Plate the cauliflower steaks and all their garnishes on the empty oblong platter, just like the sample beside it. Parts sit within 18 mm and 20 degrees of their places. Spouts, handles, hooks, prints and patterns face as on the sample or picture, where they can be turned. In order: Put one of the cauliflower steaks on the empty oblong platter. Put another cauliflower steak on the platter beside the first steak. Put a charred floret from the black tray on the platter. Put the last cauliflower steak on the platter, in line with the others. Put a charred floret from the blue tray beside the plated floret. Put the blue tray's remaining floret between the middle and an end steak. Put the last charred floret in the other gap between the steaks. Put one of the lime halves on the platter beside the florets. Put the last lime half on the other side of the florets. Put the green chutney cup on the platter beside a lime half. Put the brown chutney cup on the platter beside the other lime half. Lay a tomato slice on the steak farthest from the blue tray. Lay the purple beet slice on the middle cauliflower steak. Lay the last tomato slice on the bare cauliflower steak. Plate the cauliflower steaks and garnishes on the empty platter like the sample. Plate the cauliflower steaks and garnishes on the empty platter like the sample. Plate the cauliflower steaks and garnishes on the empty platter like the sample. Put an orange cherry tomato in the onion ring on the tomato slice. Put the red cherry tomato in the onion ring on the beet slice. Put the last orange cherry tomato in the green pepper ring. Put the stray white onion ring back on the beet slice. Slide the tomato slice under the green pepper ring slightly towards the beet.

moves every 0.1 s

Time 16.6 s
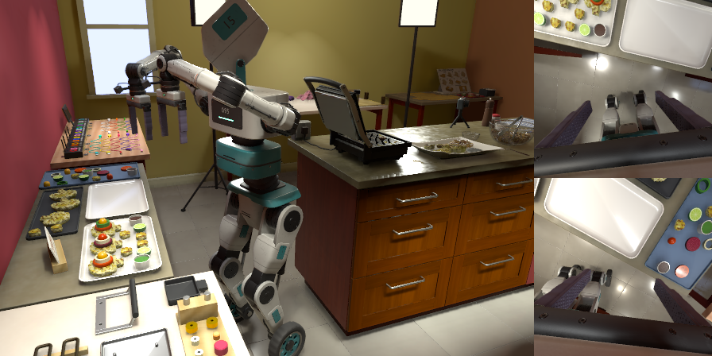C520 R368614675500600500434500575128e387537747 L415601617500600500434500575128e471551571

hold
B504500499
B516500495
B530500489
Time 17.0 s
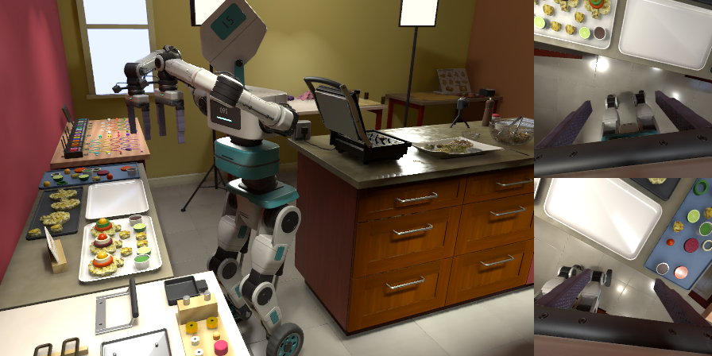C520 R366613675500600500435500576128e386537746 L413601617500600500435500576128e468551569

B543499485
B553499482
B557499481
B557499481
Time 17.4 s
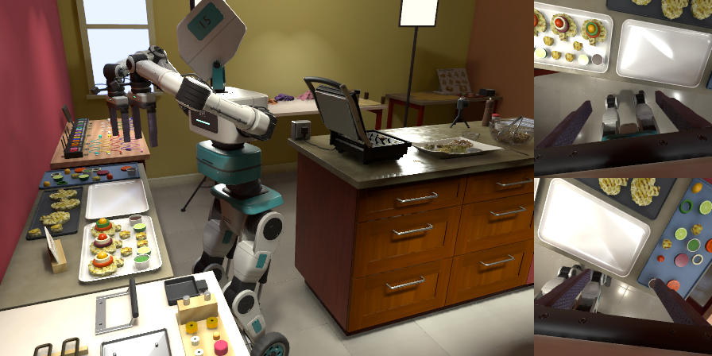C520 R349614667500600500439500579128e373537737 L393601606500600500439500579128e446551556

B552499483
B543500485
B531500489
B516500494
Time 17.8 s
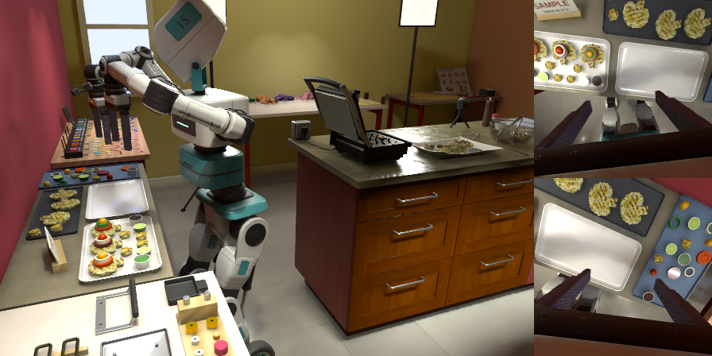C520 R332614660500600500443500582128e360537730 L373602597500600500442500582128e425551545

hold
hold
hold
hold
